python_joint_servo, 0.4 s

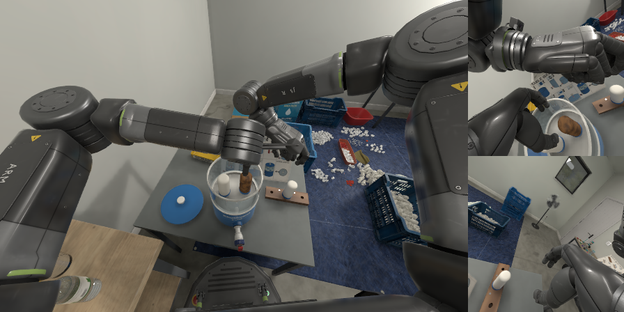R joints 120 15 -130 90 -58 111 2, 412 -201 317, -11 -17 -98, -56 -80 21, 53, tips 15 13 124, 24 80 125, 6 81 126, -10 40 66, -22 39 59. L joints 100 10 -92 115 58 -93 99, 399 -63 313, 2 0 -100, -100 10 -2, 54, tips 16 -12 124, 24 -81 125, 6 -81 126, -10 -40 66, -21 -39 60. Torso joints 273. Base. Head -4 46. Camera 101 -7 696, 65 -5 -76, -7 -100 0
right.servo_j([2.100, 0.263, -2.262, 1.563, -1.018, 1.931, 0.040])
right.gripper.move(0.053)
right.move_thumb(0.015, 0.013, 0.124)
right.move_index(0.024, 0.080, 0.125)
right.move_middle(0.006, 0.081, 0.126)
right.move_ring(-0.010, 0.040, 0.066)
right.move_little(-0.022, 0.039, 0.059)
left.servo_j([1.737, 0.177, -1.602, 2.014, 1.009, -1.623, 1.736])
left.gripper.move(0.054)
left.move_thumb(0.016, -0.012, 0.124)
left.move_index(0.024, -0.081, 0.125)
left.move_middle(0.006, -0.081, 0.126)
left.move_ring(-0.010, -0.040, 0.066)
left.move_little(-0.021, -0.039, 0.060)
torso.move(0.273)
base.move(0.000, 0.000, 0.000)
head.move(-0.070, 0.800)

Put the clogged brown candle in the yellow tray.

right.servo_j([2.037, 0.420, -2.316, 1.310, -0.679, 1.951, 0.429])
right.move_thumb(0.015, 0.012, 0.124)
right.move_index(0.024, 0.081, 0.125)
right.move_middle(0.006, 0.081, 0.125)
right.move_little(-0.021, 0.039, 0.059)
left.servo_j([1.702, 0.115, -1.633, 1.961, 0.990, -1.645, 1.801])
left.gripper.move(0.053)
left.move_thumb(0.015, -0.012, 0.124)
left.move_index(0.023, -0.081, 0.125)
